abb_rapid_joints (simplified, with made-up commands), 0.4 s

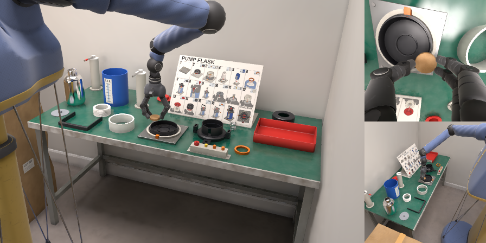R joints 74 44 -106 96 -64 -15 46, 703 -281 79, 1 0 -100, -9 100 0, 46, tips 0 -35 176, 15 34 178, -15 34 178. Torso joints 873. Base. Camera -838 -968 846, 85 30 -43, 34 -94 2
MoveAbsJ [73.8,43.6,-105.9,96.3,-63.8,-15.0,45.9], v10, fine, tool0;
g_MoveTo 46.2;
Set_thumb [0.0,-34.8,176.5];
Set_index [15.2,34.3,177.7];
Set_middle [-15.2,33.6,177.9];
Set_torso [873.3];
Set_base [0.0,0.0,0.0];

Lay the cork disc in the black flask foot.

MoveAbsJ [73.5,49.2,-107.4,98.3,-61.7,-15.1,42.1], v200, fine, tool0;
g_MoveTo 31.5;
Set_thumb [0.0,-22.5,173.6];
Set_index [15.2,25.7,176.0];
Set_middle [-15.2,23.9,175.9];
